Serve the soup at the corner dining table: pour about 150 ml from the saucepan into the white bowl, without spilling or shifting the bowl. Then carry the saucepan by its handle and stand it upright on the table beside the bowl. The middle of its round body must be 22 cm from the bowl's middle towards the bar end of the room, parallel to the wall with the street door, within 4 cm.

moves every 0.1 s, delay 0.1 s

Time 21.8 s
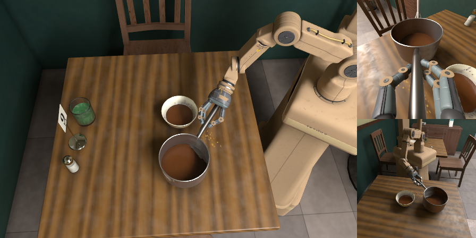C559 R528728382453550427415498553008t500487622i510514623m490505623e580655417

R500514498
R500511500
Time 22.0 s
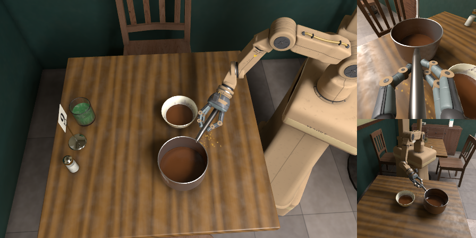C559 R528731382452548427416499554008t500487622i510514623m490505623e580657417

R501508500
R501504500
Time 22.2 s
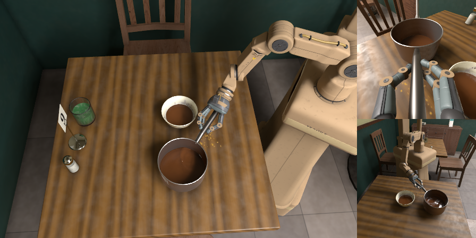C559 R528734382451548427416499555008t500487622i510514623m490505623e579660417

R500502500
hold
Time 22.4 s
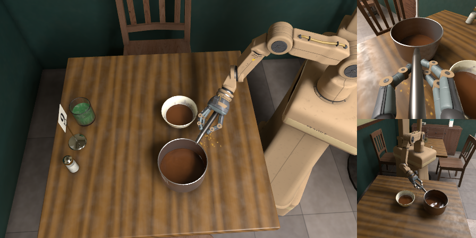C559 R528734382451547427416499555008t500487622i510514623m490504623e579661417

hold
hold
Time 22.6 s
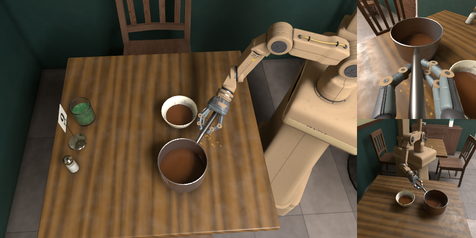C559 R528734382451547427416499555008t500487622i510514623m490504623e579661418

R500501500500500500500t500518492i500482492m500490495
R500502499502500498500t500507497i500493497m500496498
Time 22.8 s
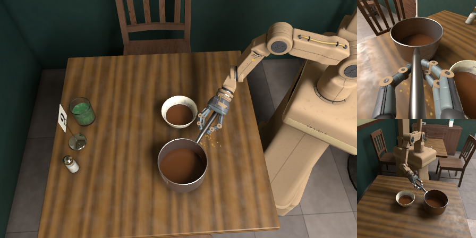C559 R528734382451547427416499555008t500487622i510514623m490504623e579660417

R500501499503500497500t500499500i500501500m500501500
R500501500503500498500t500499500i500501500
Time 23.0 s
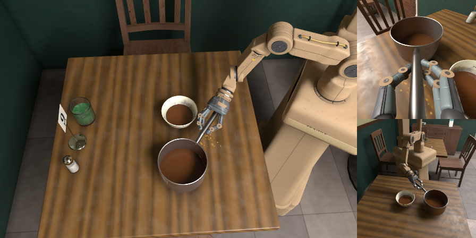C559 R528734382452549427416499555009t500486622i510515623m490504623e579660417

R500501500503500498500t500499500i500501500m500502500
R500501499504500497500t500498500i500502500m500502500
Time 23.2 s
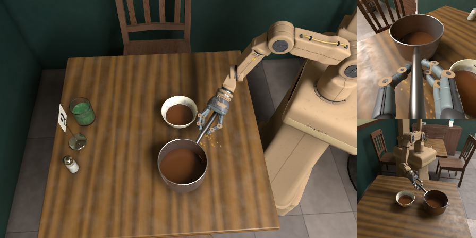C559 R528734382453552429416499555012t500485622i510516623m490506623e579659416

R500501499504500497500t500495500i500505500m500506500
R500500500504500497500t500489500i500512500m500519499
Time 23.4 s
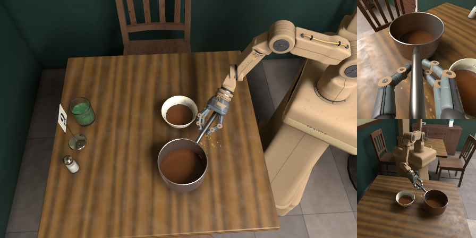C559 R528735382454555431416499555014t500484622i510518623m490507623e579657415

R500497500504500498500t500485500i500516500m500525499
R500494499503500498500t500483500i500517500m500523500
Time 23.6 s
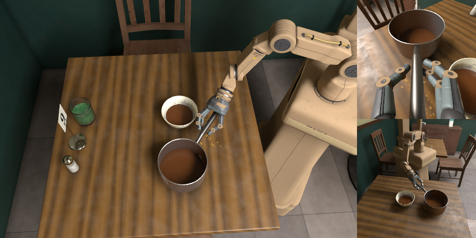C559 R528734382455559432416499555029t500477622i510524623m490517623e580655415

R500489500503500498500t500487500i500512500m500516500
R500485500503500498500t500493500i500506500
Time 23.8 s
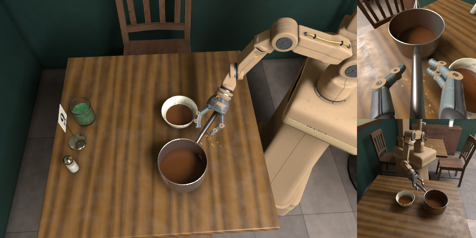C559 R528733382456560433416499555047t500469622i510532623m490528623e580653414

R501480501504500497500i500501500
R502475502505500496500
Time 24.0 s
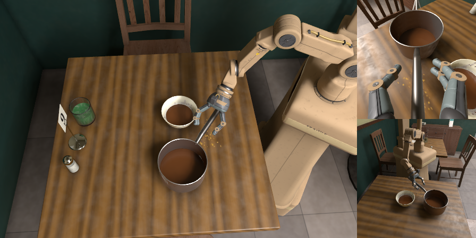C559 R528728382457563435416499555059t500463622i510537623m490536623e582647413

R503472504506500496500
R503471505506500496500
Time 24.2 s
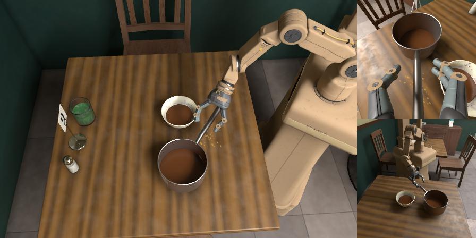C559 R529722383459567438416499555060t500463622i510537623m490537623e585641412

R503474506506500496500
R504477506505499496500
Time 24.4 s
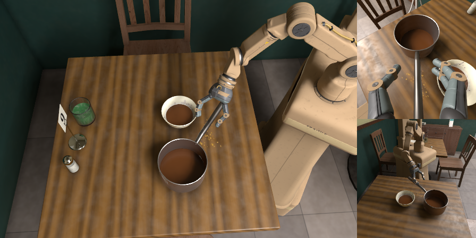C559 R529717384460570441416499555060t500463622i510537623m490537623e587638412

R503482505504499497500
R502487504503500498500
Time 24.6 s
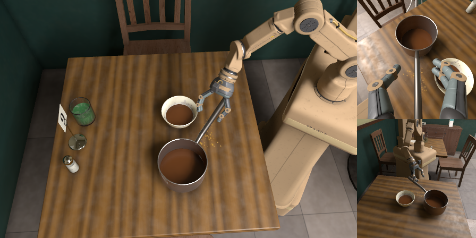C559 R530712385463574444416499555060t500462622i510537623m490537623e590634411

R502492502502500498500
R501495501
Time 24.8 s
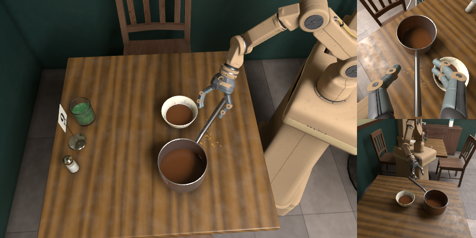C559 R531709386464576446416499555060t500462622i510537623m490537623e591631411

hold
R500501500
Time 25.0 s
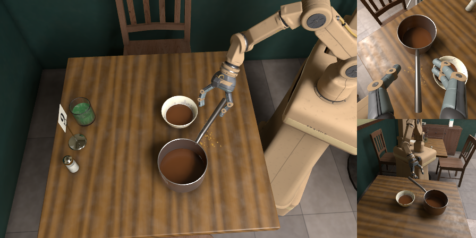C559 R531707387465576446416500555060t500462622i510537623m490537623e592631411

hold
hold
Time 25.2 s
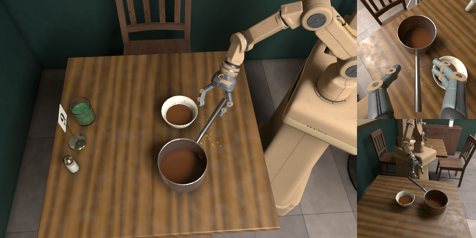C559 R531707387465576446416500554060t500462622i510537623m490537623e592631411

hold
hold
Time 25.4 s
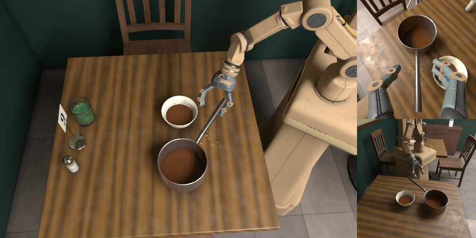C559 R531707387465576446416500554060t500462622i510537623m490537623e592631411

hold
hold
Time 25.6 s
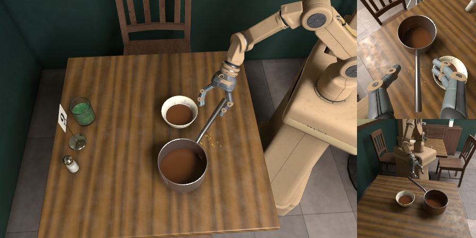C559 R531707387465576446416500554060t500462622i510537623m490537623e592631411

hold
hold
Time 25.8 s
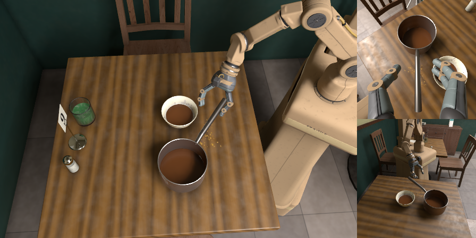C559 R531707387465576446416500554060t500462622i510537623m490537623e592631411

hold
hold
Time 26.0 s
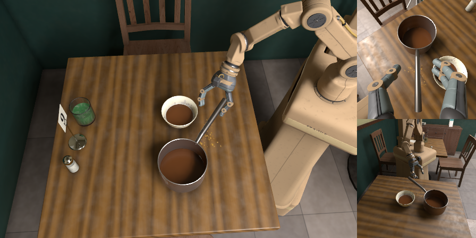C559 R531707387465576446416500554060t500462622i510537623m490537623e592631411

hold
hold
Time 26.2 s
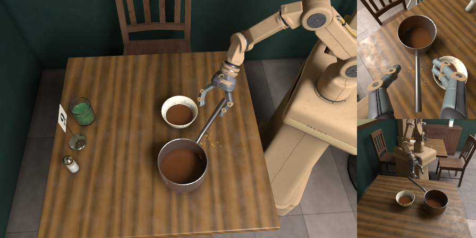C559 R531707387465576446416500554060t500462622i510537623m490537623e592631411

hold
hold
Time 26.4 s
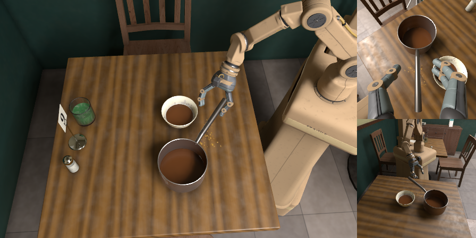C559 R531707387465576446416500554060t500462622i510537623m490537623e592631411

hold
hold
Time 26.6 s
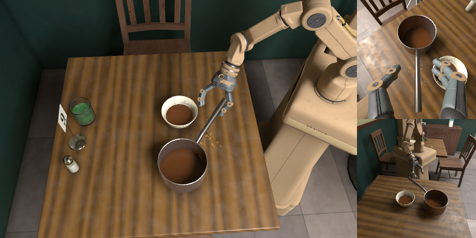C559 R531707387465576446416500554060t500462622i510537623m490537623e592631411

done
